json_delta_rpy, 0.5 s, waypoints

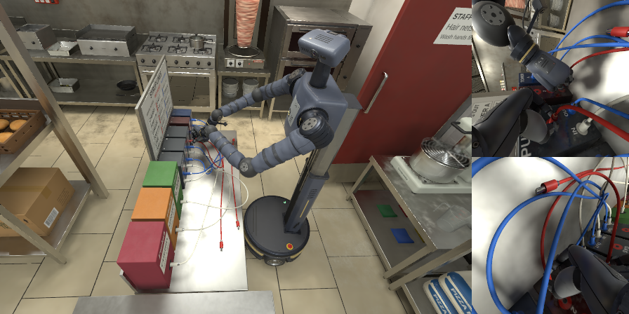R 636 -208 41, 72 -29 -63, -8 86 -50, 2, tips 14 35 124, 16 58 126, 7 45 63, -10 43 56, -22 42 51. L 646 -94 121, 68 6 -73, -8 100 0, 2, tips 17 -34 124, 16 -57 125, 6 -45 63, -10 -43 56, -22 -42 51. Base. Camera 366 924 1002, 1 -72 -70, -100 -7 6

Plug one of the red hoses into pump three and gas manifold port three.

{"right": {"position": {"x": 1.5, "y": 0.1, "z": -1.2}, "rotation": {"roll": 0.0, "pitch": 0.1, "yaw": 0.0}, "grip": 0.00, "thumb": {"thumb_x": 4.4, "thumb_y": 30.8, "thumb_z": -13.8}, "index": {"index_x": 5.4, "index_y": -30.7, "index_z": -15.9}, "middle": {"middle_x": 0.0, "middle_y": -0.8, "middle_z": 0.8}, "ring": {"ring_x": -0.1, "ring_y": -0.2, "ring_z": -0.3}, "little": {"little_x": 0.3, "little_y": 0.0, "little_z": 0.1}}, "left": {"position": {"x": 17.5, "y": 8.3, "z": 1.1}, "rotation": {"roll": 0.0, "pitch": -0.6, "yaw": -3.3}, "grip": 0.00, "thumb": {"thumb_x": 4.1, "thumb_y": -37.1, "thumb_z": -19.6}, "index": {"index_x": 7.5, "index_y": 37.4, "index_z": -23.1}, "middle": {"middle_x": -0.1, "middle_y": -0.1, "middle_z": 0.5}, "ring": {"ring_x": -0.1, "ring_y": -0.3, "ring_z": -0.3}, "little": {"little_x": 0.4, "little_y": 0.0, "little_z": 0.0}}, "base": {"forward": -0.1, "left": 0.0, "turn_left": 0.0}}
